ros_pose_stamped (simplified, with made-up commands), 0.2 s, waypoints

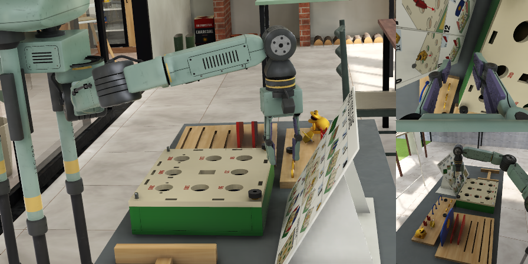R 775 -251 129, 1 0 -100, -96 -27 0, 42. Base. Camera 876 -1640 611, -20 94 -29, 98 18 -7
pose: {position: {x: 0.7749, y: -0.2506, z: 0.1289}, orientation: {x: 0.796, y: -0.606, z: 0.004, w: 0.000}}
gripper: {position: 0.0421}
base: {forward: 0.0000, left: 0.0000, turn_left: 0.000}

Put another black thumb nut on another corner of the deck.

pose: {position: {x: 0.7846, y: -0.2241, z: 0.1269}, orientation: {x: 0.843, y: -0.538, z: 0.004, w: 0.000}}
base: {forward: 0.0001, left: 0.0000, turn_left: 0.000}
